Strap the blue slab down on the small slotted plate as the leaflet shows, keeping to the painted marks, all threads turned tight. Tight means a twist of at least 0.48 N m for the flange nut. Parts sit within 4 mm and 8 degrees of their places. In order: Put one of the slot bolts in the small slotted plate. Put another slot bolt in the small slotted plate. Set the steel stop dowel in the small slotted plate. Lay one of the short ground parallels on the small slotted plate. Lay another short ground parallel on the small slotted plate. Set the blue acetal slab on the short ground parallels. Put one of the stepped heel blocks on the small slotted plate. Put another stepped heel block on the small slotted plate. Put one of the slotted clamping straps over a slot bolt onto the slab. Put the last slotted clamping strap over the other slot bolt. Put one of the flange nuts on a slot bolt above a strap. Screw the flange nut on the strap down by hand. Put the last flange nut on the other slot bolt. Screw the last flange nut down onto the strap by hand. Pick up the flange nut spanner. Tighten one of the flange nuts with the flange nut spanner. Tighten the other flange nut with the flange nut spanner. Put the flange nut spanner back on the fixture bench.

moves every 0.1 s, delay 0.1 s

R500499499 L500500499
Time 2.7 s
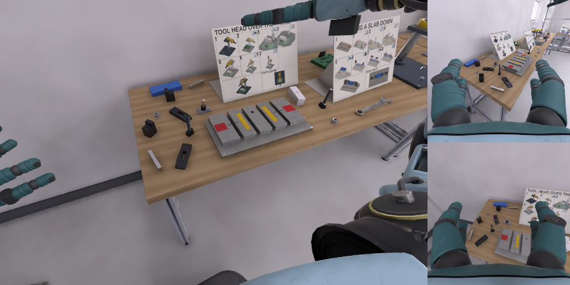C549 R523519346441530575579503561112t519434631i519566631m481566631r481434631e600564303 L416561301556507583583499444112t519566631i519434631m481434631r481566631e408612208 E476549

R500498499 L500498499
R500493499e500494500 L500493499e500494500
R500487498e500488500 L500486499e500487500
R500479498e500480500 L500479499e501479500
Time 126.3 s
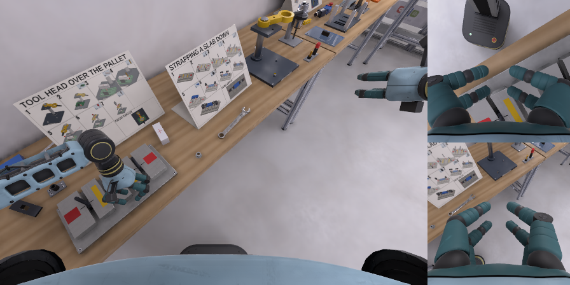C557 R594579345494564576600500507024t519480631i519520631m481520631r481480631e620567234 L429648300511595472401508487026t519521610i519479609m481479609r481521609e375575259 E500557

L457494531514532500500
L456494531514533500500
L456494531514533501500
L456494530514533501500
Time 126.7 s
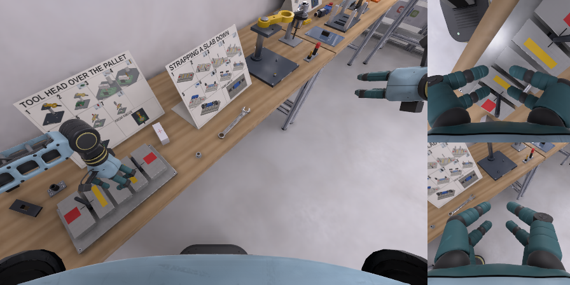C557 R594579345494564576600500507024t519480631i519520631m481520631r481480631e620567234 L415647311504599484403508525026t519521610i519479609m481479609r481521609e373571258 E500557

L457494530514532501500
L462500527512528500500
L468506522510524500500
L479513514507516500500
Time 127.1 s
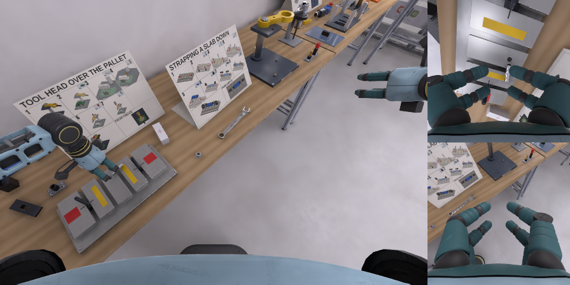C557 R594579345494564576600500507024t519480631i519520631m481520631r481480631e620567234 L402646321501600496417502555026t519521610i519479609m481479609r481521609e372567257 E500557

L488517507
L496514502
hold
hold
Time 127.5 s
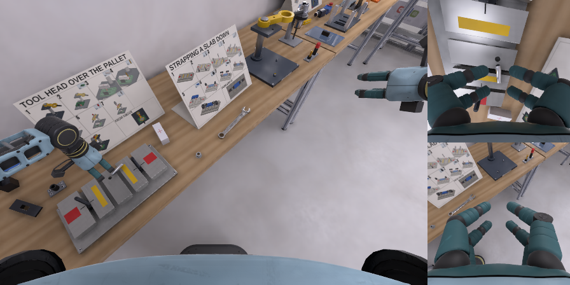C557 R594579345494564576600500507024t519480631i519520631m481520631r481480631e620567234 L399651323500600500421500562026t519521610i519479609m481479609r481521609e372568257 E500557

hold
hold
hold
L500505499500499500500
L500512499500498500500
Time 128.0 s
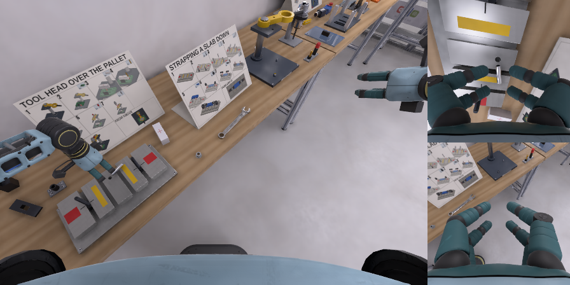C557 R594579345494564576600500507024t519480631i519520631m481520631r481480631e620567234 L399651323500600500421500561026t519521610i519479609m481479609r481521609e372569257 E500557

L500521498500497500500
L500526498501496501500
L501529499
L501529499501497500500
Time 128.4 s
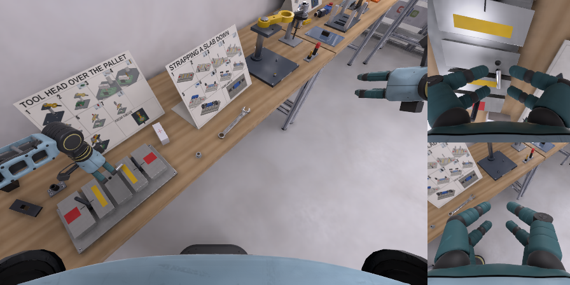C557 R594579345494564576600500507024t519480631i519520631m481520631r481480631e620567234 L400658323500600500419500559026t519521610i519479609m481479609r481521609e374572258 E500557

L501525499
L500520499
L500515499
L499512499
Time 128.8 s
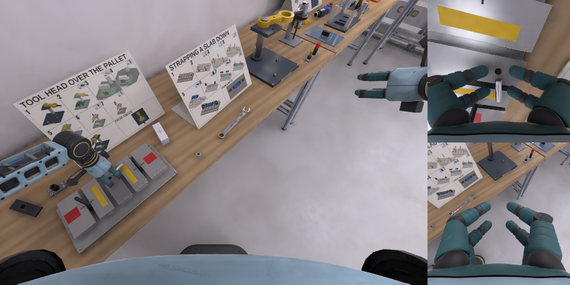C557 R594579345494564576600500507024t519480631i519520631m481520631r481480631e620567234 L400666323500600500418500557026t519521610i519479609m481479609r481521609e376576259 E500557

L500508499
hold
hold
hold
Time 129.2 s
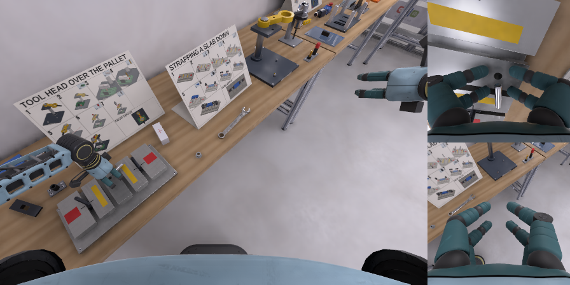C557 R594579345494564576600500507024t519480631i519520631m481520631r481480631e620567234 L399668323500600501418500557026t519521609i519479609m481479609r481521609e376577259 E500557

hold
Lt500495500i500505500m500505500r500495500
hold
Lt500495500m500505500r500495500
Lt500495500i500504500m500505500r500495500
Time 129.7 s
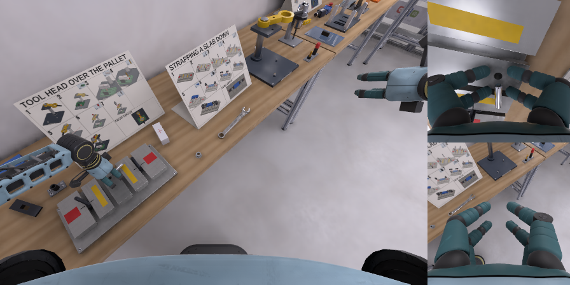C557 R594579345494564576600500507024t519480631i519520631m481520631r481480631e620567234 L400668323500600501418500557017t519517609i519483608m481483609r481517609e376577259 E500557

Lt500496501i500504501m500504501r500495501
Lt500496501i500504501m500504501r500496501
Lt500496501i500504501m500504501r500496501
Lt500495500i500505500m500499500r500501500
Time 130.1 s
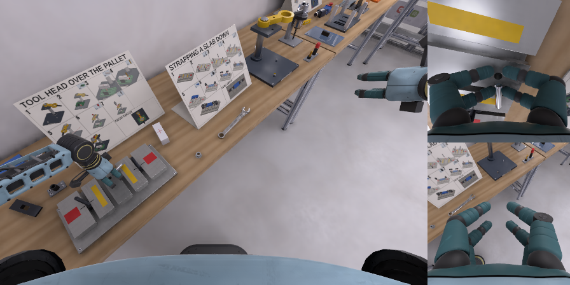C557 R594579345494564576600500507024t519480631i519520631m481520631r481480631e620567234 L400668323500600501418500557007t519511609i519487609m481488609r481512609e376577259 E500557

Lt500495500i500505500
Lt500495500i500505500
Li500504501
Lt500501500i500501500m500501500r500499500
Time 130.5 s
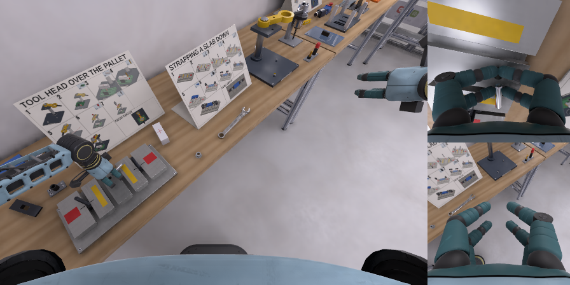C557 R594579345494564576600500507024t519480631i519520631m481520631r481480631e620567234 L400668323500600501418500557000t519505609i519492609m481487608r481513609e376577259 E500557

Lt500499499i500502498m500504498r500496498
hold
Lt500498499i500503498m500504498r500496498
hold
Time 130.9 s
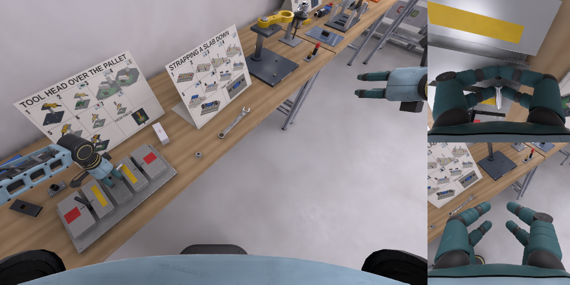C557 R594579345494564576600500507024t519480631i519520631m481520631r481480631e620567234 L400668323500600500418500557000t519505608i519493608m481488608r481512608e376577259 E500557

hold
L499500499
L499498499
L499495499
L500492499
L500489499
L500488499t500498499m500503499r500497499
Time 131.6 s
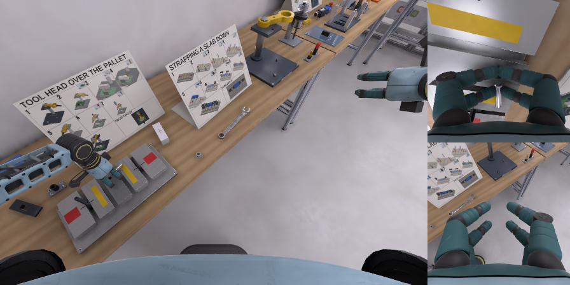C557 R594579345494564576600500507024t519480631i519520631m481520631r481480631e620567234 L400667323500600500418500557000t519505608i519493608m481490607r481510607e376576259 E500557

L500491499
hold
L500498499t500497499i500504498
Lt500498499i500502499m500499501r500501501
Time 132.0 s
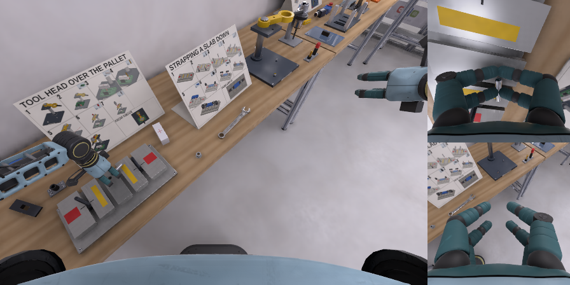C557 R594579345494564576600500507024t519480631i519520631m481520631r481480631e620567234 L400664323500600500418500557000t519505609i519493608m481492607r481508607e375575258 E500557

hold
Lt500499499
L500496499
L500491499
L500483499t500499499
L500475498500501500500i500502499
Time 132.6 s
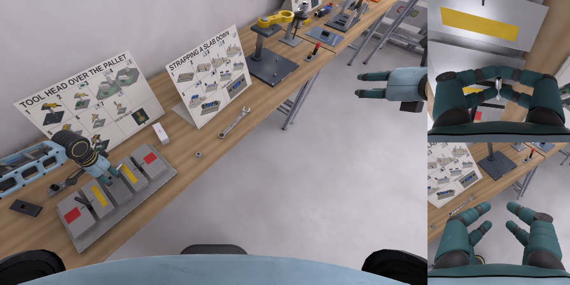C557 R594579345494564576600500507024t519480631i519520631m481520631r481480631e620567234 L400662323500600500418500557000t519505609i519493609m481491607r481509607e375574258 E500557

L499472498
L500473498
L499480499499500500500t500499499
L500489499
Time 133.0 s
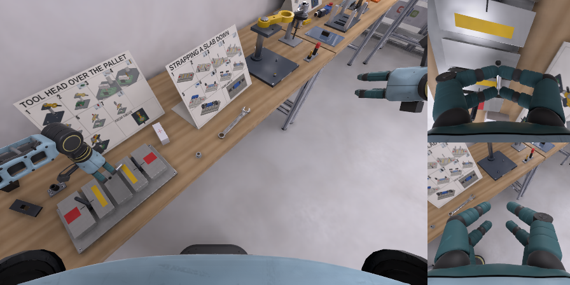C557 R594579345494564576600500507024t519480631i519520631m481520631r481480631e620567234 L400654323500600501418500558000t519505609i519493609m481491607r481509607e372569257 E500557

hold
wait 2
Lt500501502i500499502m500498503r500502503
Lt500513514i500488514m500487515r500513515
Lt500535523i500465523m500466524r500534524
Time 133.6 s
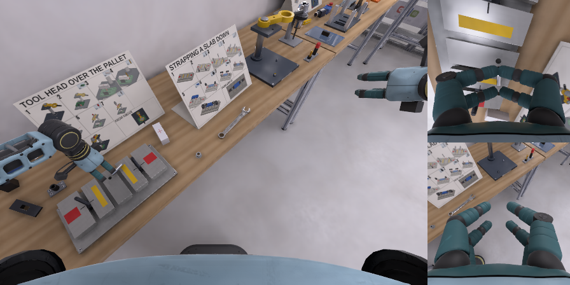C557 R594579345494564576600500507024t519480631i519520631m481520631r481480631e620567234 L400653323500600500418500558000t519507610i519492610m481490609r481510609e372569257 E500557

Lt500551519i500449519m500452520r500549520
Lt500544508i500454509m500457510r500544510
Lm500474501r500526501
Lt500512498i500486498m500487498r500513498
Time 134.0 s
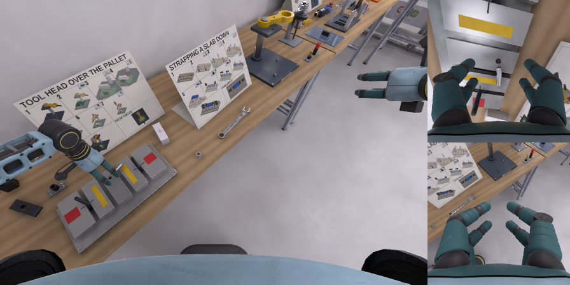C557 R594579345494564576600500507024t519480631i519520631m481520631r481480631e620567234 L400653323500600500418500558101t519559633i519443633m481443633r481558633e372569257 E500557

Lt500504498m500494498
hold
Lt500488500i500511500m500511500r500489500
Lt500488500i500512500m500512500r500489500
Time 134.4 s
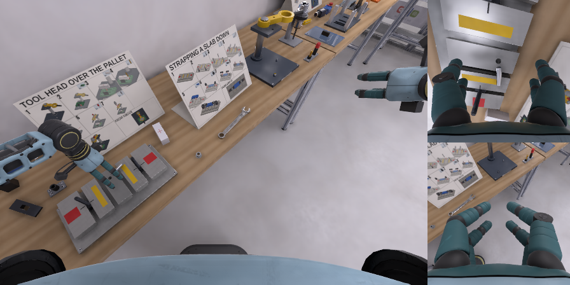C557 R594579345494564576600500507024t519480631i519520631m481520631r481480631e620567234 L400653323500600500418500558112t519565631i519434631m481435631r481565631e372569257 E500557

Lt500489500i500511500m500511500r500490500
Lt500489499i500509499m500510499r500491499
Lt500489499i500510499m500511499r500490499
Lt500488500i500510499m500511500r500490499
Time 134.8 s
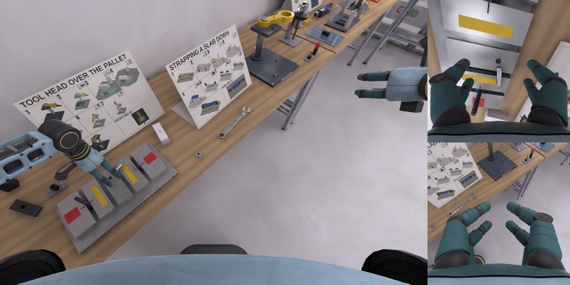C557 R594579345494564576600500507024t519480631i519520631m481520631r481480631e620567234 L400653323500600500418500558083t519548631i519449632m481450631r481551632e372569257 E500557

Lt500487500i500511500m500512500r500489500
Lt500487500i500512500m500513500r500488500
Lt500488500i500512500m500512500r500488500
Lt500488500i500512500m500512500r500488500
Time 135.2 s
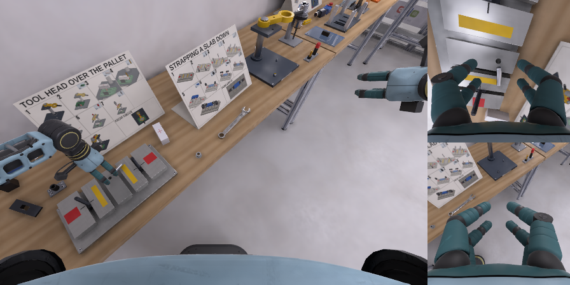C557 R594579345494564576600500507024t519480631i519520631m481520631r481480631e620567234 L400653323500600500418500558054t519532631i519462631m481465631r481538631e372569257 E500557

Lt500493500i500512500m500512500r500488500
Lt500495500i500512500m500505500r500489500
Lt500497500i500505500m500505500r500495500
Lt500500501i500502500m500501500
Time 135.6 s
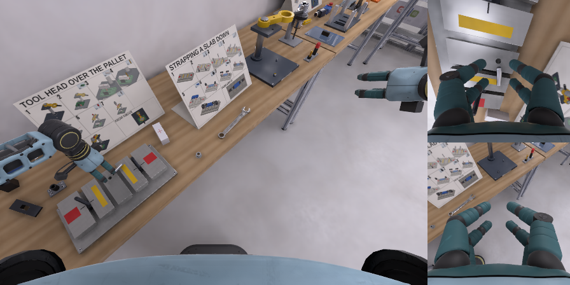C557 R594579345494564576600500507024t519480631i519520631m481520631r481480631e620567234 L400653323500600500418500558031t519523631i519476631m481475631r481524631e372569257 E500557

Lt500494498i500509497m500511497r500490497
Lt500499500i500501500m500501500r500498500
Lt500493498i500510497m500510497r500490497
Lt500502501i500498501m500498501r500502501
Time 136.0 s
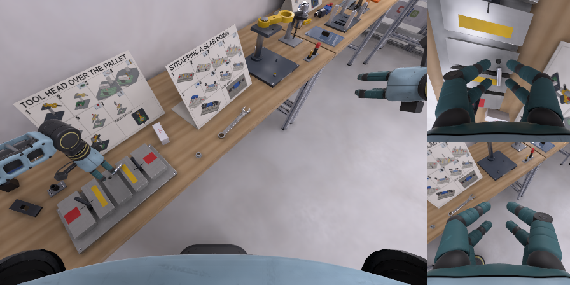C557 R594579345494564576600500507024t519480631i519520631m481520631r481480631e620567234 L400653323500600500418500558023t519520630i519480630m481481630r481519630e372569257 E500557

hold
hold
L500507500
L500515500
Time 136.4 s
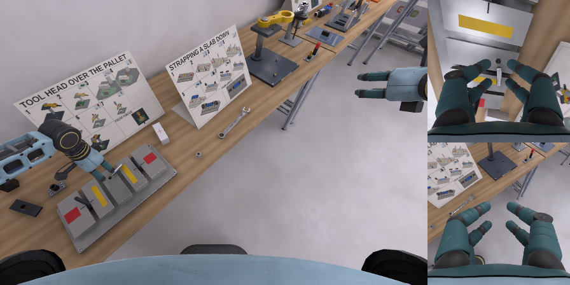C557 R594579345494564576600500507024t519480631i519520631m481520631r481480631e620567234 L400653323500600500418500558025t519521631i519479631m481480631r481520631e373569257 E500557

L500521500
L500522499
L499519499
L499516499
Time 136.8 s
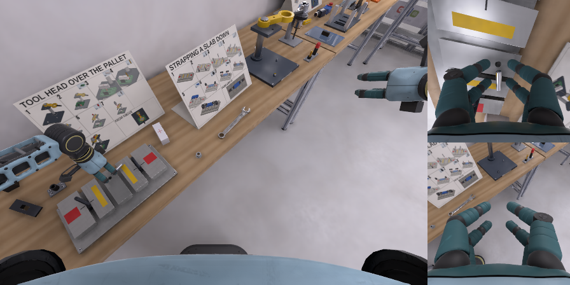C557 R594579345494564576600500507024t519480631i519520631m481520631r481480631e620567234 L399659323500600499418500558026t519521631i519479631m481479631r481521631e374573258 E500557

L500510499
hold
hold
L500500499
